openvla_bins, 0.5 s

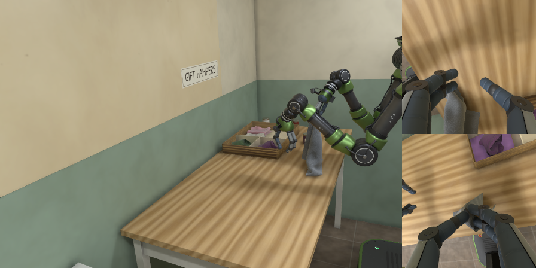R 588 -90 1651, -34 87 36, 62 -9 78, 0, tips 0 -8 144, 12 6 147, -12 9 146. L 403 65 1538, 7 95 30, -62 -19 76, 36, tips 0 27 145, 12 -26 147, -12 -26 147. Base. Camera 1500, -8 -95 -29

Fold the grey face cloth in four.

154 148 154 116 128 121 0 128 128 128 128 128 128 128 128 128 142 123 151 130 133 130 73 128 128 128 128 128 128 128 128 128 128 128 128
